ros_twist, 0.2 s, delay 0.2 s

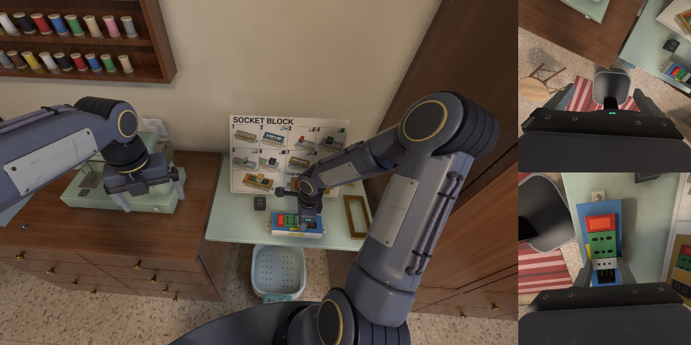R 409 -274 845, 0 1 -100, 93 -36 0, 43. L 439 121 1094, 0 0 -100, 0 -100 0, 110. Base. Camera 80 -23 1548, 62 -19 -76, -28 -96 1

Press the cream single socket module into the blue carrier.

right_twist: {linear: {x: 0.001, y: 0.001, z: -0.026}, angular: {x: 0.00, y: 0.00, z: 0.00}}
right_gripper: {position: 0.034}
left_twist: {linear: {x: 0.000, y: 0.000, z: 0.000}, angular: {x: 0.00, y: 0.00, z: 0.00}}
left_gripper: {position: 0.110}
cmd_vel: {linear: {x: 0.000, y: 0.000}, angular: {z: 0.00}}
